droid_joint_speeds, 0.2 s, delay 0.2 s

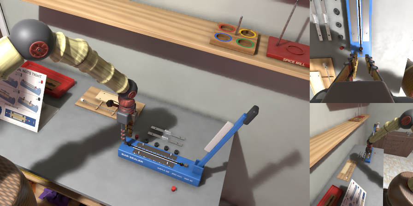R joints 30 26 32 82 0 40 56, 560 -302 124, -1 0 -100, -100 -7 1, 27. Torso joints 258. Base. Camera -146 -684 1081, 69 25 -68, 42 -90 9

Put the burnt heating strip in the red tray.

[0.00, 0.11, 0.04, -0.05, 0.00, -0.11, 0.00, 0.80, 0.000, 0.000, 0.000, 0.00]
